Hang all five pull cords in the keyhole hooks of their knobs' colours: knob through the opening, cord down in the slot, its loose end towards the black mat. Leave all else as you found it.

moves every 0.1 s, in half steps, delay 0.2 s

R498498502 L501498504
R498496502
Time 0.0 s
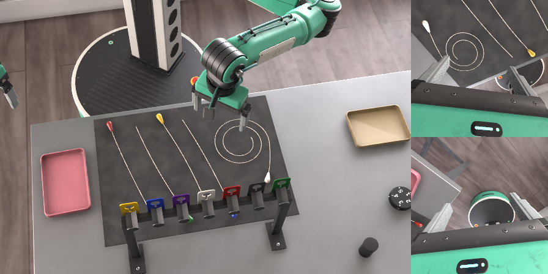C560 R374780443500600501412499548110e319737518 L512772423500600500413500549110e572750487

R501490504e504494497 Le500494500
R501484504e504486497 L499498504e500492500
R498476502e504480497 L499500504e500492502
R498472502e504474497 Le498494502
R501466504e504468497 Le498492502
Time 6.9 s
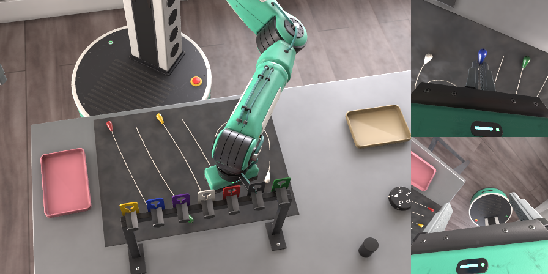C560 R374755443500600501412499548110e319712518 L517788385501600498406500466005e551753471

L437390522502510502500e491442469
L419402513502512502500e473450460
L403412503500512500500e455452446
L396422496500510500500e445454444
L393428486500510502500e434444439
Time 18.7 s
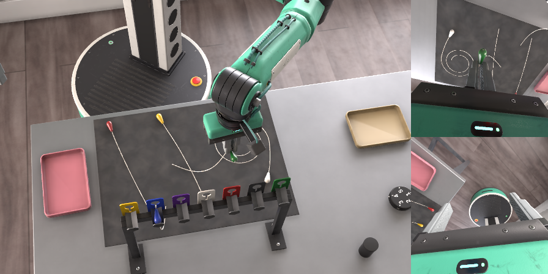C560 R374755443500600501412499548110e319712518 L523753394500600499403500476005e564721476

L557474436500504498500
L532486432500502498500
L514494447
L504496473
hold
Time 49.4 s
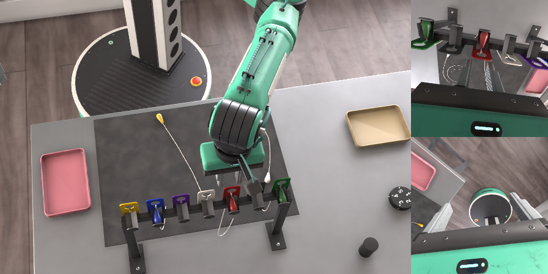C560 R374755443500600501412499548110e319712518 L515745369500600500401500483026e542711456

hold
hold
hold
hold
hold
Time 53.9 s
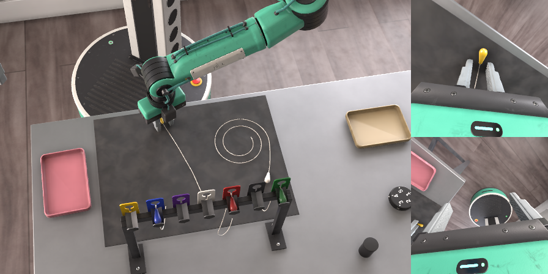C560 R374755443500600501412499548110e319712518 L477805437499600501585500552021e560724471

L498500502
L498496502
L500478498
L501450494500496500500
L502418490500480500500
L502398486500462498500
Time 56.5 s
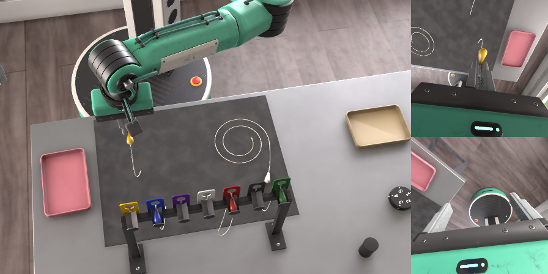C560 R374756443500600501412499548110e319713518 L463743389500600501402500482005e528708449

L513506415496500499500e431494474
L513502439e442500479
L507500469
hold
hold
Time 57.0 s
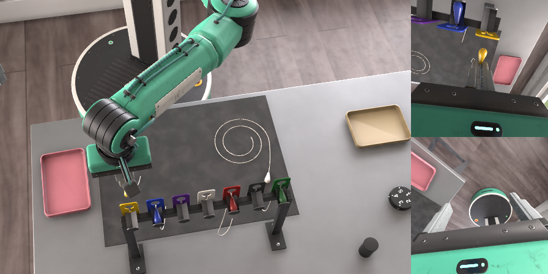C560 R374755443500600501412499548110e319713518 L464745366500600501402500481005e514707443

hold
hold
hold
hold
hold
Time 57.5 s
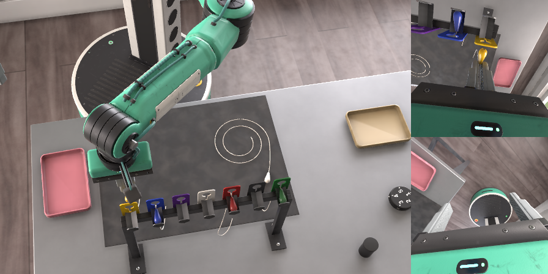C560 R374755443500600501412499548110e319713518 L465745365500600500402500482005e514707443

hold
hold
hold
hold
hold
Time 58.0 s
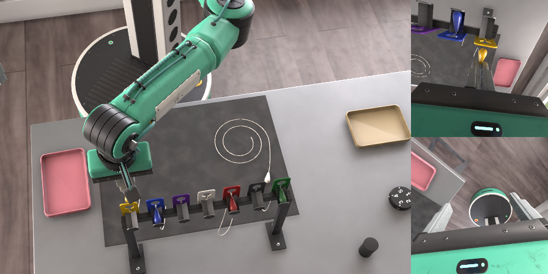C560 R374755443500600501412499548110e319713518 L465746365500600500402500482005e514707443

hold
hold
hold
hold
hold
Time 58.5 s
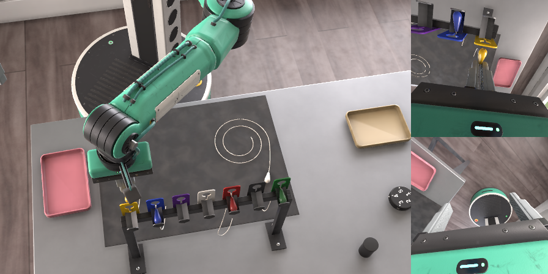C560 R374755443500600501412499548110e319713518 L465746365500600500402500482005e514707443

hold
L500496498500500500509
L500496490
L500496488
L500496490500500500509
L503492491
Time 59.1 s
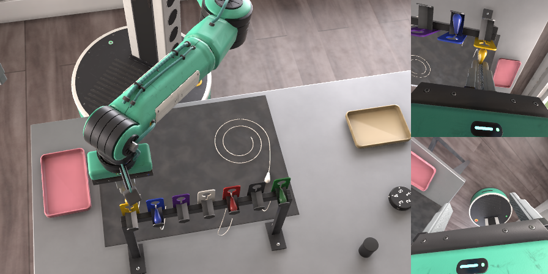C560 R374755443500600501412499548110e319713518 L465745363500600500402500482006e511707443

L501486494
L500480498
L500480498
L501488496500500500509
L501500494
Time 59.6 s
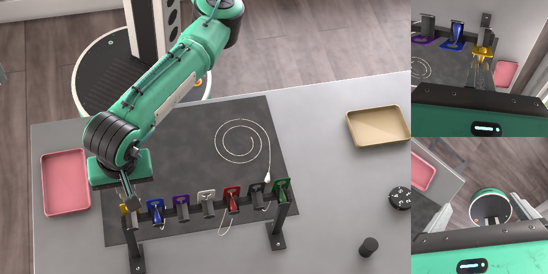C560 R374755443500600501412499548110e319713518 L465743361500600500402500482006e508705442

L501508492
L502510490
L503508493
L500506498
hold
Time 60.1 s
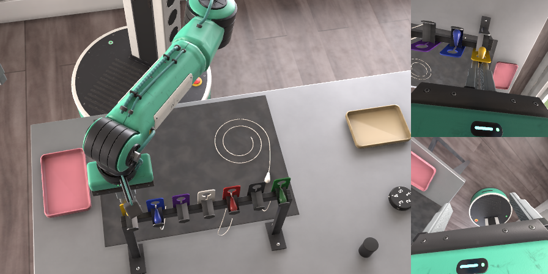C560 R374755443500600501412499548110e319713518 L466744357499600501402500482006e504706441

hold
L501496504
hold
hold
hold
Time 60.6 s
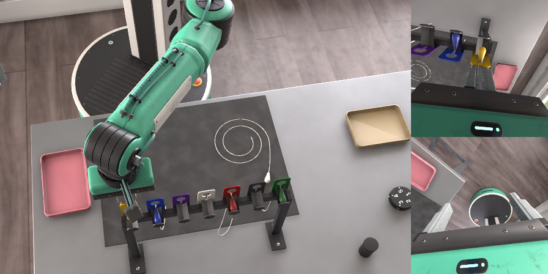C560 R374755443500600501412499548110e319713518 L466745357500600500402500482006e503706441

hold
hold
hold
hold
L499498504500500500510
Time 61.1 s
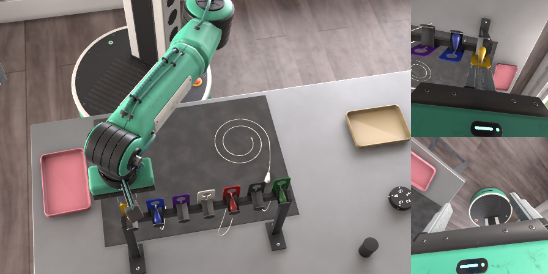C560 R374755443500600501412499548110e319713518 L466745357500600500402500482006e503706441

L499498504500500500504
L499496506498500500514
L497496517
L496496525
L497498519
L499498508
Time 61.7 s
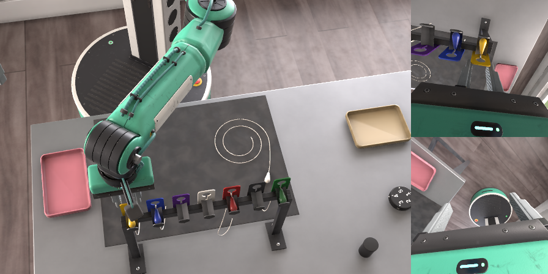C560 R374755443500600501412499548110e319713518 L465745359499600499402499482026e507707442

hold
hold
hold
hold
hold
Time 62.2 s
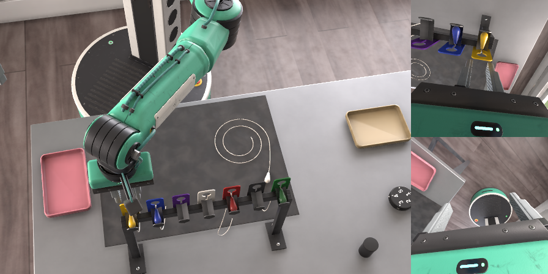C560 R374755443500600501412499548110e319713518 L465745360499600500402499482026e508707442

hold
hold
hold
hold
hold
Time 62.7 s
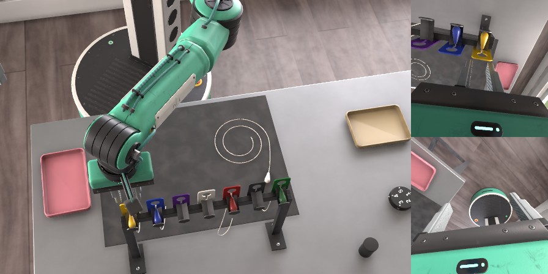C560 R374755443500600501412499548110e319713518 L465745360499600500402499482026e508707442

hold
hold
hold
L495496531
L491498560500500500524
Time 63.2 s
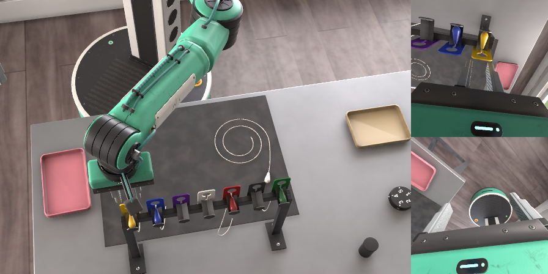C560 R374755443500600501412499548110e319713518 L465745360499600500402499482026e508707442

L501502587e574508521
L514510603500502500500e590510533
L546524598500506500500e597522540
L573538582502512500500e599526549
L596546560502514500500
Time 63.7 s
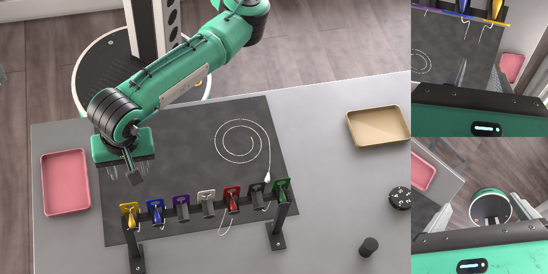C560 R374755444500600501412499548110e319713518 L467747379500600499401500484050e530710449

L604550543502516500500
L609550536502516502500
L609550536500516500500
L607548534500516500500
L608550534500516500500
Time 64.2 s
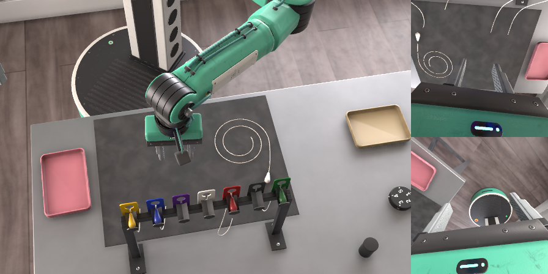C560 R374755443500600501412499548110e319713518 L494760391499600499400499497050e554716465

L608548534500516500500
L608550534500516500500
L607550534500516500500
L602554533500514498500
L594562530500512498500
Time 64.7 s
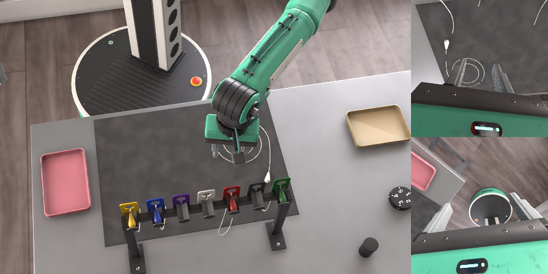C560 R374755443500600501412499548110e319713518 L523775399499600499401499512050e570719483

L581570526500510500500
L553570518500506500500
L522558509
L505534505
hold
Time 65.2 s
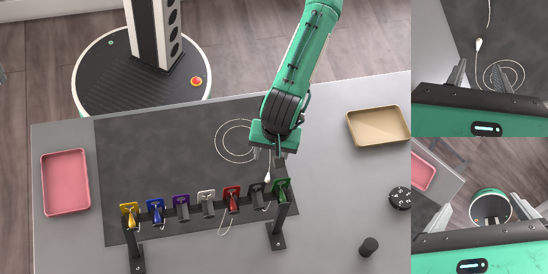C560 R374755443500600501412499548110e319713518 L544793405499600499402500521050e574719491

hold
hold
L499514494500500500476
L498530488500498500500
L497536492500496500500
